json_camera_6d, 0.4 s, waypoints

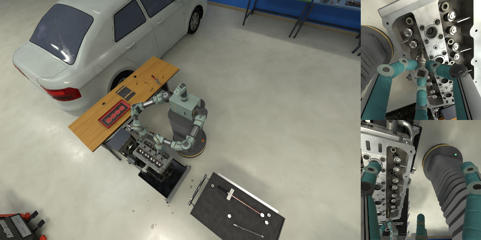R -365 162 1665, 23 43 87, 73 -67 14, 142, tips 0 -82 147, 71 41 147, -71 41 146. L -210 323 1597, -2 63 78, -41 70 -58, 17, tips 0 17 146, 15 -7 145, -14 -7 145. Base. Camera 2515, -9 -49 -87
{"right": {"position": [-0.365, 0.162, 1.665], "rotation": [-0.641, -0.609, 0.467, 0.732, -0.667, 0.137], "gripper": 0.142, "thumb": [0.000, -0.082, 0.147], "index": [0.071, 0.041, 0.147], "middle": [-0.071, 0.041, 0.146]}, "left": {"position": [-0.210, 0.323, 1.597], "rotation": [0.911, 0.331, -0.246, -0.412, 0.704, -0.578], "gripper": 0.017, "thumb": [0.000, 0.017, 0.146], "index": [0.015, -0.007, 0.145], "middle": [-0.014, -0.007, 0.145]}, "base": [0.000, 0.000, 0.000]}

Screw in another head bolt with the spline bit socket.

{"right": {"position": [-0.365, 0.162, 1.665], "rotation": [-0.641, -0.609, 0.467, 0.732, -0.667, 0.137], "gripper": 0.142, "thumb": [0.000, -0.082, 0.147], "index": [0.071, 0.041, 0.147], "middle": [-0.071, 0.041, 0.146]}, "left": {"position": [-0.211, 0.326, 1.600], "rotation": [0.902, 0.352, -0.249, -0.431, 0.703, -0.567], "gripper": 0.002, "thumb": [0.001, -0.004, 0.134], "index": [-0.001, 0.008, 0.133], "middle": [-0.001, 0.006, 0.136]}, "base": [0.000, 0.000, 0.000]}
